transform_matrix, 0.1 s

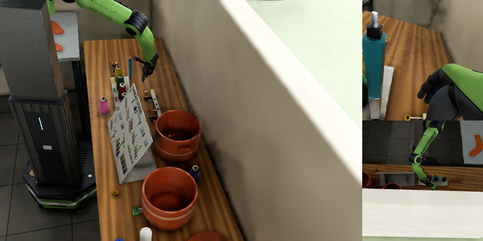R 180 -511 146, -6 21 -97, 98 -15 -10, 40, tips 15 19 125, 24 75 125, 6 74 125, -10 40 66. Camera -1407 -622 1316, 72 -6 -69, 0 -100 9
matrix: 0.164 0.985 -0.063 0.180 0.966 -0.147 0.215 -0.511 0.202 -0.096 -0.975 0.146; gripper: 0.040; thumb: 0.015 0.019 0.125; index: 0.024 0.075 0.125; middle: 0.006 0.074 0.125; ring: -0.010 0.040 0.066

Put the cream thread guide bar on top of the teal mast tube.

matrix: 0.314 0.946 -0.085 0.167 0.939 -0.296 0.175 -0.526 0.141 -0.135 -0.981 0.134; index: 0.024 0.074 0.125
